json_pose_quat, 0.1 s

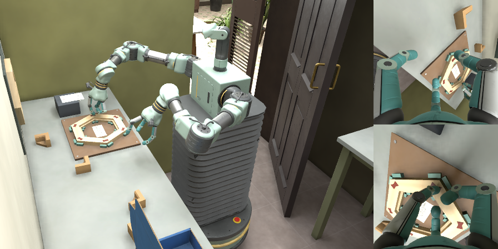R 595 -268 49, 32 -3 -95, -94 8 -32, 11, tips 0 2 146, 16 9 108, -17 10 108. L 487 97 120, 57 -15 -81, 82 5 57, 83, tips 0 49 146, 43 -25 146, -43 -25 147. Base. Camera 900 1310 1013, -40 -73 -55, -89 45 5
{"right": {"position": [0.595, -0.268, 0.049], "rotation": [0.108, -0.666, 0.728, -0.123], "gripper": 0.011, "thumb": [0.000, 0.002, 0.146], "index": [0.016, 0.009, 0.108], "middle": [-0.017, 0.010, 0.108]}, "left": {"position": [0.487, 0.097, 0.120], "rotation": [0.271, 0.670, 0.674, 0.155], "gripper": 0.083, "thumb": [0.000, 0.049, 0.146], "index": [0.043, -0.025, 0.146], "middle": [-0.043, -0.025, 0.147]}, "base": [0.000, 0.000, 0.000]}

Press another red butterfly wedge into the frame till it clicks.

{"right": {"position": [0.594, -0.267, 0.055], "rotation": [0.103, -0.667, 0.728, -0.118], "gripper": 0.012, "thumb": [0.000, -0.004, 0.150], "middle": [-0.016, 0.010, 0.109]}, "left": {"position": [0.488, 0.096, 0.119], "gripper": 0.082, "thumb": [0.000, 0.050, 0.146], "index": [0.043, -0.025, 0.147]}}
